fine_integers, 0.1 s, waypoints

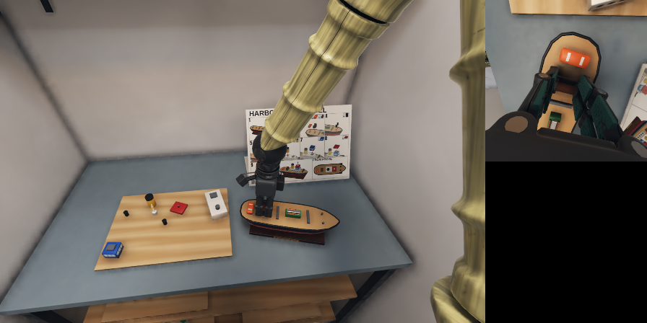R 569 -127 97, 0 -1 -100, 96 -27 0, 35. Camera 134 -10 661, 76 -8 -65, -11 -99 0
56856,-12736,9725,25025,18916,-107,3527

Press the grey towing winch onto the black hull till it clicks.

56774,-12757,11302,24999,19044,-71,4513
